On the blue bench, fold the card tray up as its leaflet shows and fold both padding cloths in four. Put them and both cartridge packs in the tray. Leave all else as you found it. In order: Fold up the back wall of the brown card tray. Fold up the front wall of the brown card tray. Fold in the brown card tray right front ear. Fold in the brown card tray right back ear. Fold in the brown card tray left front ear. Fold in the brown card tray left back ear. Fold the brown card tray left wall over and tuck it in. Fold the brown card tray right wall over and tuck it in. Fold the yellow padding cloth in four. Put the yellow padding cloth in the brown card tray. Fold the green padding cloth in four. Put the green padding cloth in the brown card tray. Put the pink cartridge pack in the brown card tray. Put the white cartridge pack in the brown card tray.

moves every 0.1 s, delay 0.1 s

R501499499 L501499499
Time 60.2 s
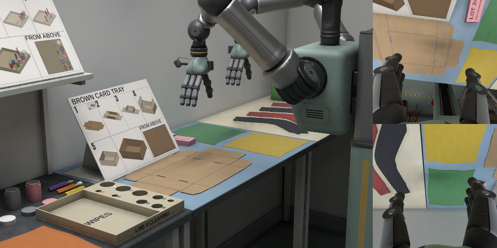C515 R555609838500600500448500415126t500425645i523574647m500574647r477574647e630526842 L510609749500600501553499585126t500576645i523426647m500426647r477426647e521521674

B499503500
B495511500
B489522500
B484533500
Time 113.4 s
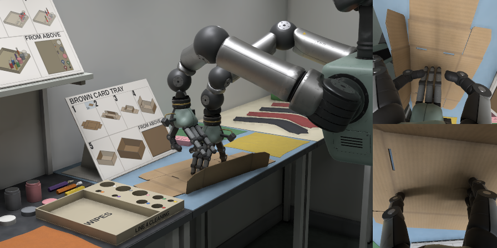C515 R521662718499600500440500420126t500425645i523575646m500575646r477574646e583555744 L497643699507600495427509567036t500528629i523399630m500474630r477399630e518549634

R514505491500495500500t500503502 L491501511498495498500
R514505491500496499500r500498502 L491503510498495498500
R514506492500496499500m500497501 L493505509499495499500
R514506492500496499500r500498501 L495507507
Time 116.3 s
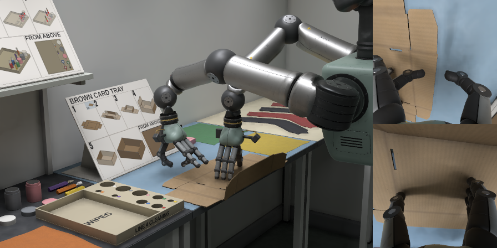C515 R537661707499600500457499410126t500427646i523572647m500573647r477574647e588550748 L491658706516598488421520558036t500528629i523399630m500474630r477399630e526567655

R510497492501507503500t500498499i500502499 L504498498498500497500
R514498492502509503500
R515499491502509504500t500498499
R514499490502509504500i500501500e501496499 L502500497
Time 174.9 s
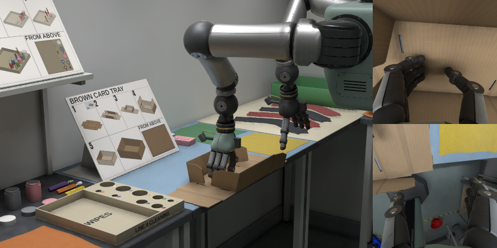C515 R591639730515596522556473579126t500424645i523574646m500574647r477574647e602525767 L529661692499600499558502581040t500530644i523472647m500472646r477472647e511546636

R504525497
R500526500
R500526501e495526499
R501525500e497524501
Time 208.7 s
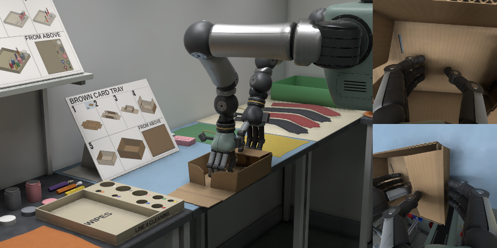C515 R549649720477592468553540575053t500463645i523534646m500534647r477534647e622547780 L529661692499600499558502581039t500529645i523472647m500472646r477472647e511546635

R499509498507500495500t500506499i500498500m500498500r500497500
R500509499507500495500t500510498i500495499m500495499r500495499
R500509500507500495500t500506499i500498500m500498500r500497500
R501507501506500496500t500505500i500498500m500498500r500498500
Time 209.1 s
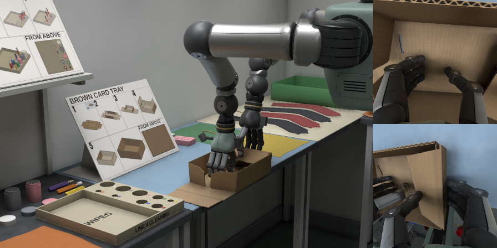C515 R549652720484596477555528578047t500466644i523531646m500531646r477531646e613547777 L529661692499600499558502581039t500529645i523472647m500472646r477472647e511546635

R501504501t500504500m500499500
hold
hold
hold
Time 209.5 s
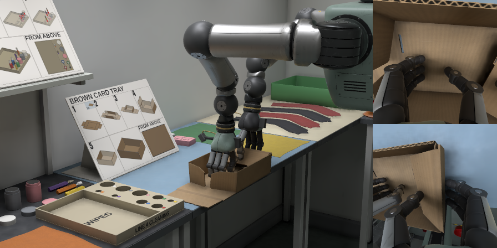C515 R549654720486597481556524579045t500468645i523530646m500530646r477530646e609546775 L529661692499600499558502581039t500529645i523472647m500472646r477472647e511546635

R502504502504500497500e488495493
R503508503508500495500e479495488
R503508504509500494500
R503507504507500494500
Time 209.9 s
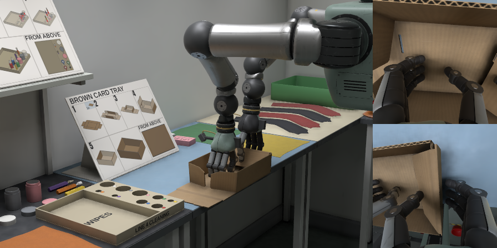C515 R550656721491599488557515581044t500468644i523530646m500530646r477530646e605545772 L529661692499600499558502581039t500529645i523472647m500472646r477472647e511546636

R502505503504500497500t500505500i500497500m500497500r500497500
R502502502502500499500
R502501501i500497500
Rt500505499i500497500m500497500r500498500 Lt500507501
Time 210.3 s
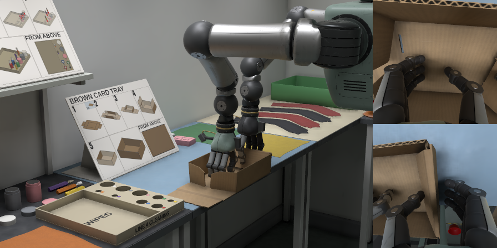C515 R550657722495600493557509582040t500470645i523528646m500528646r477528646e601545769 L529661692499600499558502581039t500529645i523472647m500472646r477472647e511546636

Rt500505499r500498500
Rt500505499i500498500m500498500r500498500
Rt500505499m500498500r500498500
Rt500505499i500498500
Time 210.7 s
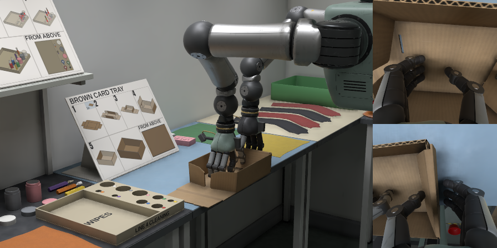C515 R550657722495600493557509582036t500471644i523525646m500525646r477525646e600545769 L529661692499600499558502581040t500530644i523472647m500472646r477472647e511546636

Rt500505499r500498500
Rt500505499m500499500 Lt500506502
Rt500506499
Rt500507499i500499500m500498500r500499500
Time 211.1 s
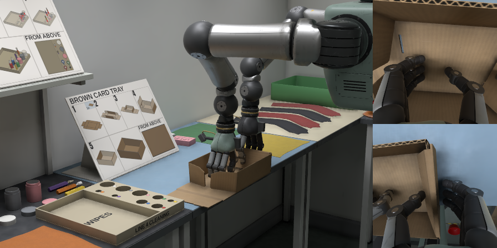C515 R550657722495600493557509582034t500472644i523524646m500524646r477524646e600545769 L529661692499600499558502581040t500530644i523472647m500472646r477472647e511546636

Rt500507499i500498500r500498500
Rt500508498i500497499m500497499r500498499 Lt500506503
Rt500509498i500497499r500497499
Rt500510497i500497499m500497499r500497499
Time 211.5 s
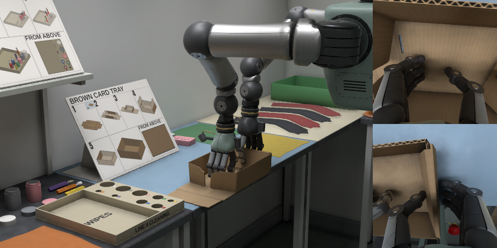C515 R550657722495600493557508582030t500474644i523522646m500522646r477522646e600545769 L529661692499600499558502581040t500529644i523472647m500472646r477472647e511546636

Rt500510498i500497500m500497500r500497500
Rt500510497i500497500m500497500r500497500 Lt500506502
Rt500511497i500497500m500497500r500497500
Rt500512496i500496499m500496499r500496499
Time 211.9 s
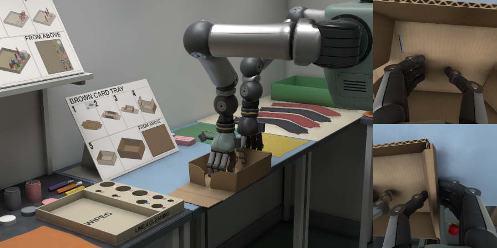C515 R550657722495600493557508582023t500478644i523519645m500519645r477518645e600545769 L529661692499600499558502581039t500529645i523472647m500472646r477472647e511546635

Rt500512496i500496499m500496499r500496499
Rt500513496i500496499m500496499r500496499
Rt500513495i500496499m500496499r500496499
R502499502501500499500t500514495m500496499r500495499
R502500502502500499500t500515494i500495499m500495499
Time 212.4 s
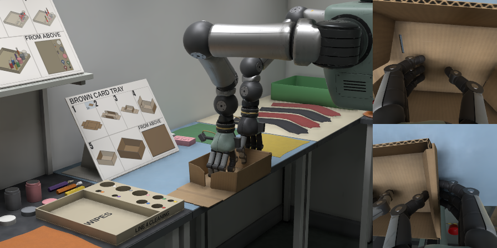C515 R550657722495600493557508582018t500480644i523516645m500516645r477516645e600545769 L529661692499600499558501581040t500530645i523472647m500472646r477472647e511546635

R502500502502500499500t500516494r500494498 Lt500504501
R502500503502501498500t500517494i500494499m500494499
R503500503503501498500t500518493i500494498r500494498
R503500503503500498500t500519492m500494498r500493498
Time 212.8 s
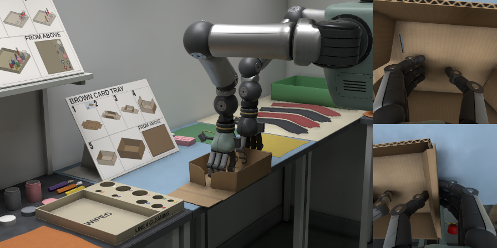C515 R550657722497600496558505581017t500480644i523515645m500515645r477515645e598545768 L529661692499600499558501581041t500531645i523472647m500472646r477472647e511546636

Ri500494498m500493498
Lt500502501
Rt500519492
Lt500501501
hold
Lt500501501
Lt500500501
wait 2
R503500503499500500500t500522490i500491496m500491496r500491496 Lt500500501
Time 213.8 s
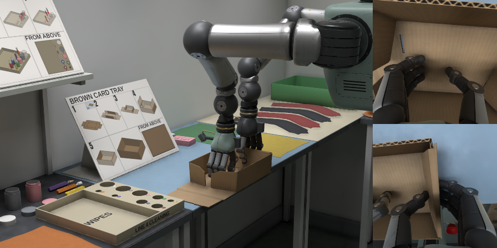C515 R551657722498600498558503582017t500480644i523515645m500515646r477515646e597544766 L529661692499600499558501581041t500531645i523472647m500472646r477472647e511546636

R503500503497500502500t500526488i500489496m500489496r500489496
R503500503497500502500 Lt500499501
R503499503497500502500t500527487m500489496r500489496
R503499503496500502500
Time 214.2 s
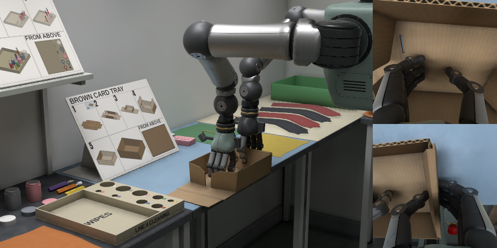C515 R551657723496600495557507582016t500481644i523514645m500514645r477515645e599545768 L529661692499600499558501581041t500531645i523472647m500472646r477472647e511546636

R503499503496500503500
R503498503496500503500
R502498502497500502500 Lt500499501
R502498501498500502500
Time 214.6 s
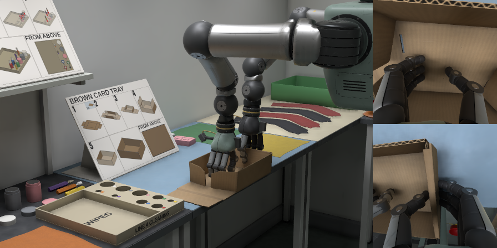C515 R551657723492599489557513581014t500482644i523513645m500513645r477513645e604545772 L529661693499600499558501581041t500530645i523472647m500472646r477472647e511546636

Rt500525487i500490496m500489496r500489496 Lt500499501
hold
R500497500t500521489i500489496m500489496r500489496
Rm500489496
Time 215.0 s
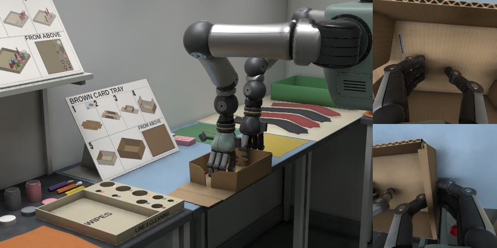C515 R551657723491599488557515581005t500488642i523511644m500511644r477511644e606546773 L529661693499600499558501581040t500530645i523472647m500472646r477472647e511546636

Lt500499501
Rt500521489
hold
R500497499500500500500
R500498499502500498500
R499499499504500497500i500489496m500488495r500489496
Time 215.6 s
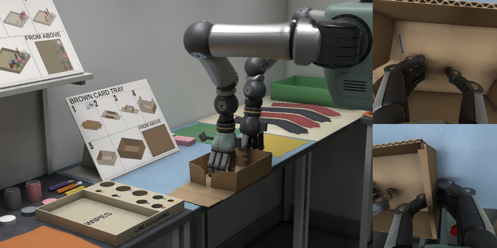C515 R551657723491599488557515581004t500488643i523510644m500510644r477510645e606546773 L529661693499600499558501581040t500530645i523472647m500472646r477472647e511546636

R499500499505500497500
R500500499505501497500
R500501499505500497500
R499502499505500496500
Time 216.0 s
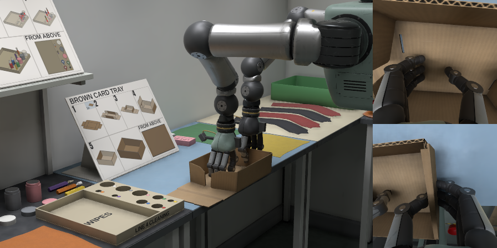C515 R551657723496600495558507581004t500489643i523510645m500510644r477510645e600545769 L529661693499600499558501581040t500530645i523472647m500472646r477472647e511546636

R499503499505500496500
R499504499505500496500
R500504499
hold
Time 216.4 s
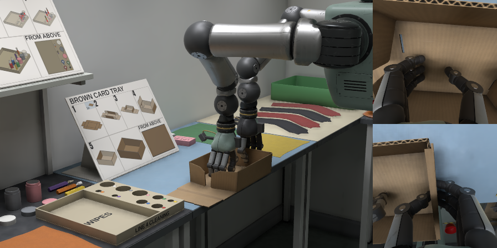C515 R551658723501600502558498582004t500489642i523510645m500510645r477510645e594544764 L529661693499600499558501581040t500530645i523472647m500472646r477472647e511546636

Rt500520490i500488495m500487495r500488495
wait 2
Rt500517492i500489496m500488495r500489496 Lt500499500
R500503500t500516493i500490496m500489495r500490496
Rt500508497i500495498m500495498r500495498
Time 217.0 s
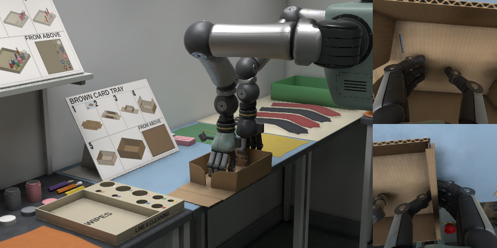C515 R551658723502600503558497582004t500489642i523510645m500510645r477510645e593544764 L529661693499600499558501581040t500530645i523472647m500472646r477472647e511546636

Rt500501500i500499500m500499500r500499500
R500502500t500500499i500501500m500501500r500501500
Rt500500499
Rt500500499i500501500m500501500r500501500
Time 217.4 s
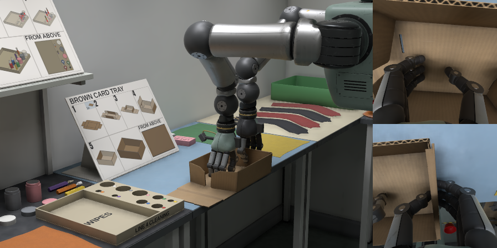C515 R551658723502600503558497582006t500487643i523511645m500511645r477511645e594544764 L529661693499600499558501581040t500530645i523472647m500472646r477472647e511546636

R500501499t500499500i500501500m500501500r500501500
R501500499t500496500i500505500m500505500r500505500 Lt500499501
Rt500496500i500504500m500504500r500504500
Rt500496500
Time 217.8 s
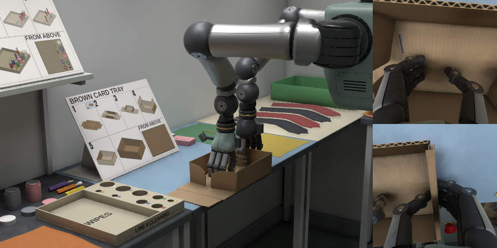C515 R551658723502600503558497582010t500486642i523513645m500513645r477513645e594545764 L529661693499600499558501581040t500530645i523472647m500472646r477472647e511546636

Ri500503500m500503500r500503500
Rt500495502i500505501m500505501r500505501
R500499499t500492502i500508501m500508501r500508501
hold
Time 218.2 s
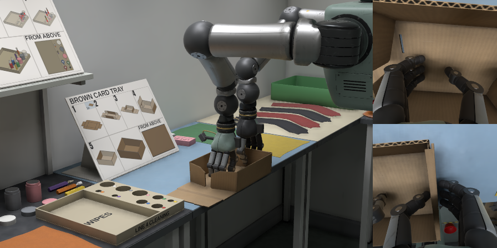C515 R551658723502600503558497582018t500482643i523518645m500518645r477518646e594545764 L529661693499600499558501581040t500530645i523472647m500472646r477472647e511546636

Rt500494502m500505501
Rt500496501
Ri500501500r500501500
R500498500t500497500i500503500m500502500r500503500
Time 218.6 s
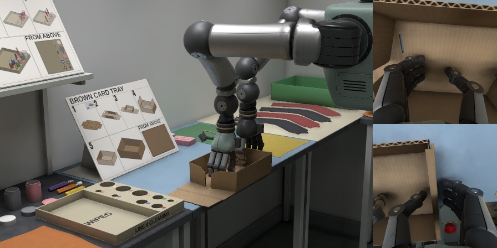C515 R551658723502600503558497582033t500474645i523524646m500524647r477524646e594544764 L529661693499600499558501581040t500530645i523472647m500472646r477472647e511546636

R500495499t500498500
R500493499t500497500i500503500m500503500r500503500
R500493499
R500494499
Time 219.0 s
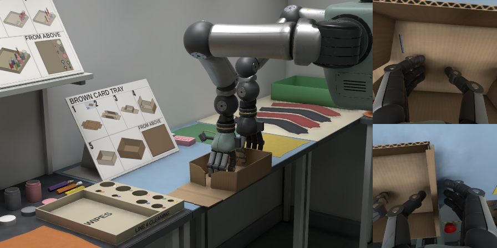C515 R551656723502600503558497582037t500472645i523527646m500527647r477527646e594543764 L529661693499600499558501581040t500530645i523472647m500472646r477472647e511546636

hold
hold
hold
R500490500 L500492496
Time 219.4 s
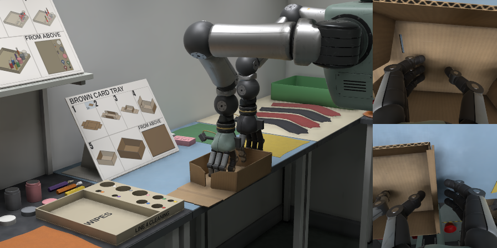C515 R551655723502600503558497582039t500471645i523527646m500528647r477528646e594543764 L529661693499600499558501581040t500530645i523472647m500472646r477472647e511546636

R500481500 L500478497
R500477499 L501467501
R501478497 L502465499t500500499
R499481495 L502468496
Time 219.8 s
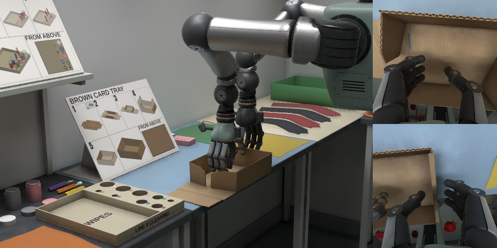C515 R551647723502600503558497582039t500471645i523528646m500528647r477528646e596538765 L529651692498600498558503581039t500529646i523472647m500472646r477472647e510541635

R496485492 L501474490501500499500t500502499i500499500m500499500r500499500
R493490488 L499482480504500497500t500502500
R491494485 L498489470507500494500t500502500
R489497482 L497494463509500493500t500502500i500498500m500498500r500498500
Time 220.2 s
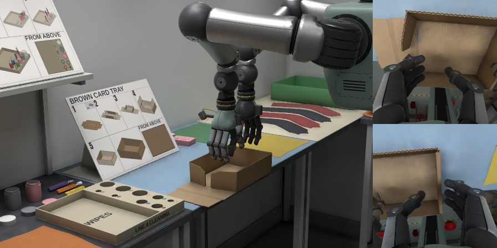C515 R549641720502600502558497582039t500471645i523528646m500528647r477528646e594535763 L529641686501600501558498581041t500530645i523471647m500471647r477471647e508534627

R488499480500501500500 L498497460509500493500t500502500
R489501481e484501484 L499498458509500493500t500503500i500497500m500497500r500497500
R490504483 L499499460509501494500t500502500i500498500m500498500r500498500
R492508487 L500502461509501493500t500503500i500498500m500498500r500498500
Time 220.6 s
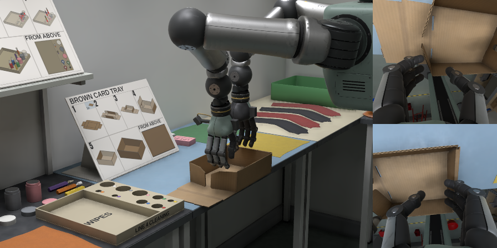C515 R543642712502600503558497581039t500471645i523528646m500528647r477528646e588535757 L528639669511598515557481580045t500532645i523469647m500469647r477469647e503535598

R494512490 L501505461509500492500i500498500m500498500r500498500e511512433
R497517494 L501509462510500492500e517515434
R499521497 L501512464512500492500i500499500r500499500e523517437
R501525499 L502515465512500491500
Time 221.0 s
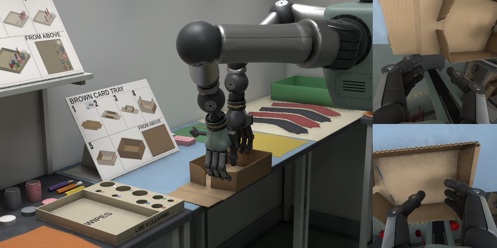C515 R541648708502600503558496581040t500471645i523528646m500528647r477528646e583539753 L528643652522593530555463575049t500534645i523467646m500467646r477467646e508541567

R501525501 L502517467512500491500e527519452
R502522501 L502519473510500493500e522520466
R501516500 L502521479507500495500e515515480
R501511501 L501523488504500497500
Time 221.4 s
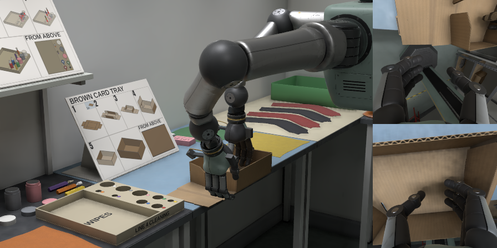C515 R541658707502600502558497581040t500471645i523528646m500528647r477528646e582546751 L528651639532584544549445568050t500534645i523467646m500467646r477467646e520549546

R501510501 L501526494
R501509501 L502527498
R502508501 L501526499
R502508502 L501516500
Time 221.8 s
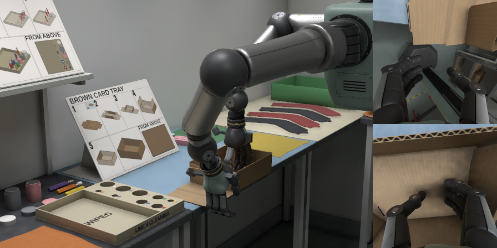C515 R540661707501600502558498581037t500473644i523528646m500528647r477528646e581548751 L529662636534582546548443566050t500534645i523467646m500467646r477467646e520553546

Rt500497501
Rt500496502
L500499501
Rt500495502
hold
Rt500494502 L500499502
hold
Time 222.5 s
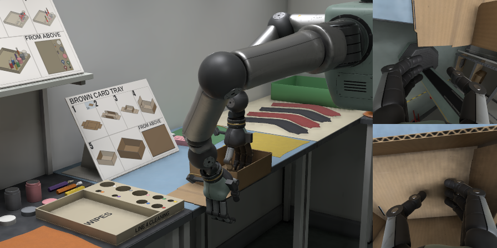C515 R540661707501600501558498581037t500473644i523528646m500528646r477528646e582549751 L529665636534582546548443566050t500534645i523467646m500467646r477467646e519555548

Rt500493503r500501501 L500499502
L500499501
Rt500492503
Rt500492503
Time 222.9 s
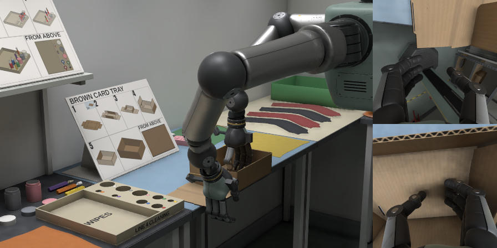C515 R540661707501600501558499581038t500472644i523528646m500528647r477527647e582549751 L528665637534582546548443566050t500534645i523467646m500467646r477467646e518555548

L497499504
Rt500491503r500502500 L489499509
L485499512
Rt500490503r500502500 L485498513
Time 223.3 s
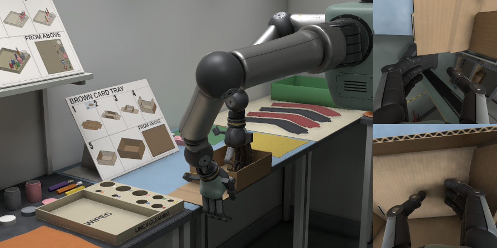C515 R540661707501600501558499581038t500472645i523528646m500528647r477528647e582549752 L525665639534582546548443566050t500534645i523467646m500467646r477467646e517555550

Rr500501500 L490492510
Rr500499500 L495485505
Rt500490503 L499480503
L500478502
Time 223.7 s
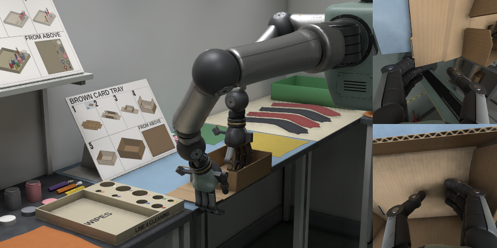C515 R540661707501600501558499581039t500472645i523528646m500528647r477529647e582549752 L521660642534582546548443566050t500534645i523467647m500467646r477467646e515554552

Rt500489502 L500478504t500499500i500501500m500501500r500501500
L499478507e499490500
L499480509i500501500m500501500r500501500
Rt500489502 L498480511499500500500t500495500i500503500m500502500r500502500
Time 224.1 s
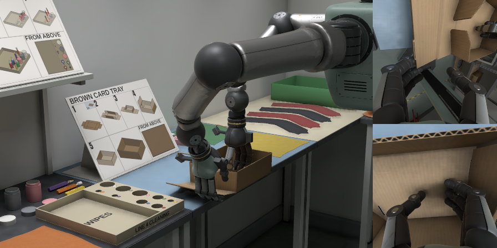C515 R540661707501600501558499581039t500471645i523528646m500528647r477528647e582549752 L521651644534582546548443566049t500534645i523466647m500468646r477468647e516551550

L498482513499500501500t500488498i500508499m500506499r500506499
L496483514499500501500t500478494i500514497m500511498r500511498
L494484516498500501500t500479493i500514497m500512498r500511498
L491487519498500502500t500484494i500512497m500510498r500508498
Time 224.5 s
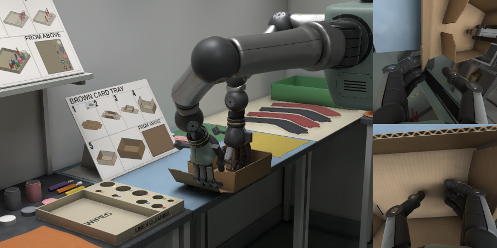C515 R540661708500600501558499581041t500470645i523528646m500528647r477528647e582549752 L520644649533583545548444568030t500520642i523471646m500473646r477475645e515548552

L490488520t500491498i500512498m500512498r500509499
L491490519499500502500t500514506i500499502m500500501r500496502
Rr500501500 L492491519498500502500t500512506i500496502m500497501r500495502
Rt500492502 L490491521t500513505i500497502m500497502r500495502
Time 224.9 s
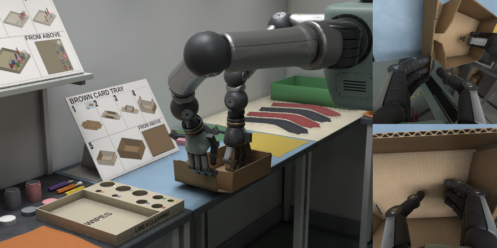C515 R539661708500600501559499581042t500468645i523528646m500528647r477528647e582549752 L516639657531585543549447569020t500515642i523478646m500477646r477479645e511546559

Rt500496501r500500499 L491491522499500502500t500505502i500501501m500502501r500500501
Rt500505500i500498500m500497500r500497500 L492492521498500502500m500505500
Rt500513498i500495499m500495499r500494499 L495493519498500502500i500503499m500501499r500501499
Rt500519495i500492498m500492498r500492498 L499494516498501503500t500497499m500503498r500504498e494491520
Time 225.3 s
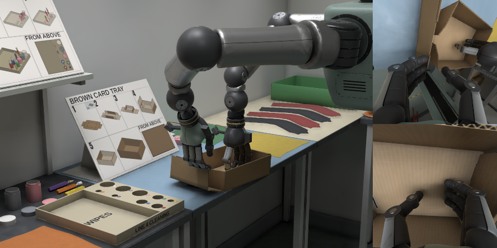C515 R539661707500600501559499581042t500468645i523527646m500527647r477527646e582549752 L512636665530587540550450571031t500523645i523477647m500474648r477473648e508544567

Rt500515496 L502496511498500503500t500495499i500502499m500504499r500505499e496492515
Rt500508499i500499500m500498500r500498500 Lm500505499r500505499e498497507
Rt500500501i500503501m500502501r500503501
Rt500495503i500505502m500504502r500505502 Li500501500
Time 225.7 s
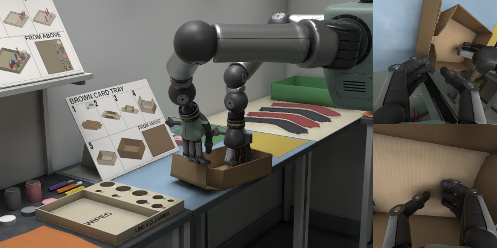C515 R540662707501600502558498581021t500482641i523520644m500521644r477520644e582549751 L512635668527589538551453572027t500519644i523479646m500475647r477477646e506541573

Rt500493503m500505502 Lt500504501i500500501m500505500r500501501
Rt500492503i500505502m500505502r500506502 L499499499t500504501m500505500
Rt500491503i500505502m500506502 L496498496m500506499r500501500
R503506502 L491498494500501500500m500506499
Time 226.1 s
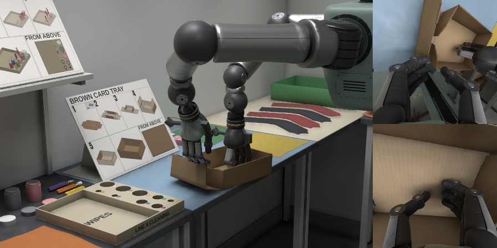C515 R540662707502600502558497581022t500482642i523521645m500521645r477522645e581549750 L511635667527588538552453572027t500521644i523479647m500477647r477478647e506541573

Rt500491503i500505501 L488498494500502500500
R503507501i500505501 L486500495500504499500t500501500i500499499m500499500r500499500
Rt500491503 L483502497501507499500m500497500
L481503499501509499500t500502500m500496500
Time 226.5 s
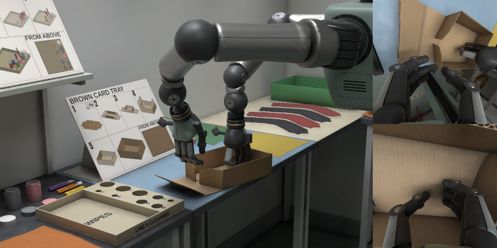C515 R540662707502600503558497581025t500480642i523523646m500523645r477523645e581549750 L505634665530588537555453569024t500522645i523479647m500481646r477479646e506540572

R503508502r500505501 L480504499501510499500i500499500r500499500
Rm500505501 L479505499501510499500r500499500
Ri500504501 L480505499501508499500r500499500
L481507499500505499500i500499500
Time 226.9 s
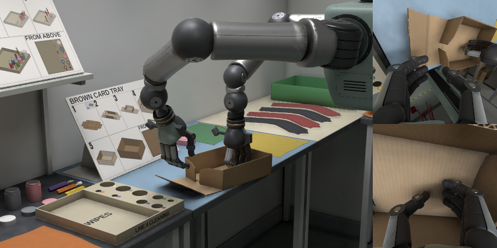C515 R540662707502600502558497581025t500480642i523523645m500523645r477524645e581549750 L496637664536587534563450559029t500524645i523478646m500478646r477478646e505540578

L481509499500502500500
L482510499
L482510498
L487507498
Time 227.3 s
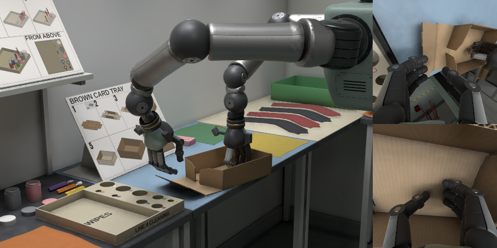C515 R540662707502600502558497581025t500481642i523524645m500523645r477524645e581549751 L488641663538586533565450557029t500524645i523477646m500477646r477477646e503542585

L494503499
hold
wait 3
L502500501
hold
